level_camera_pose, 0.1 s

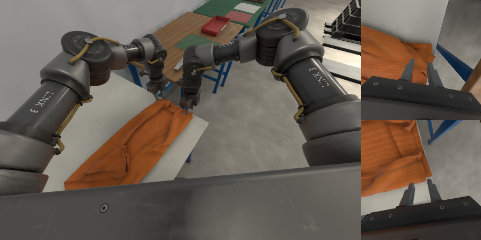R 48 552 409, 1 100 0, 61 0 79, 33. L -119 551 504, 0 100 -1, 61 1 79, 33. Base. Head -5 58. Camera 625, 0 85 53, 100 0 0
R512638352501600500561500579033 L470638376500600499561501579033 B500500500 E500500

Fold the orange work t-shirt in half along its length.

L472639378499600500561501579033
